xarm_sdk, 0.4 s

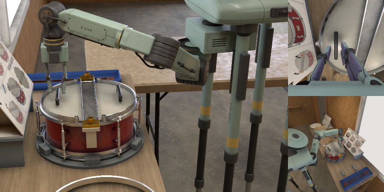R 734 88 1030, 0 0 -100, -99 12 0, 30. Base. Camera 826 1581 1658, -23 -88 -41, -97 25 1
arm.set_servo_cartesian([734.4, 87.7, 1030.2, -179.7, 0.1, -96.7])
arm.set_gripper_position(211)
base.move(0.0, 0.0, 0.0)

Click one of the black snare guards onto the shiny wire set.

arm.set_servo_cartesian([734.5, 87.8, 1013.5, -179.7, 0.1, -96.7])
